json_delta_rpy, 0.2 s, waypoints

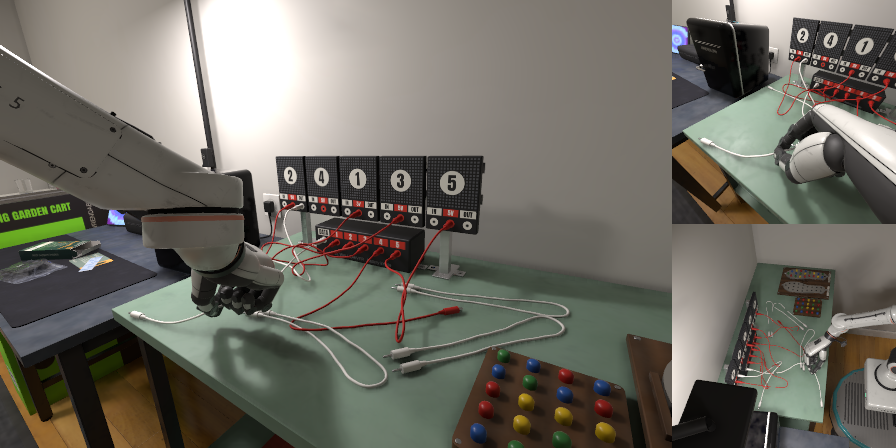R 476 51 815, -12 45 -88, 96 26 1, 0, tips 32 75 168, 31 86 180, 9 62 105, -14 58 94, -30 56 85. Base. Camera 224 -402 1097, 77 58 -28, 59 -81 -6

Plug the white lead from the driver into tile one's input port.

{"arm": {"position": {"x": 19.8, "y": -10.3, "z": 0.0}, "rotation": {"roll": 0.0, "pitch": -0.2, "yaw": -0.7}, "thumb": {"thumb_x": -2.2, "thumb_y": -14.3, "thumb_z": 6.8}, "index": {"index_x": -1.4, "index_y": -15.2, "index_z": -5.4}, "middle": {"middle_x": 0.0, "middle_y": 0.0, "middle_z": 0.1}, "ring": {"ring_x": -0.1, "ring_y": 0.0, "ring_z": 0.0}, "little": {"little_x": 0.9, "little_y": 0.0, "little_z": -0.5}}, "base": {"forward": -0.1, "left": 0.0, "turn_left": 0.0}}
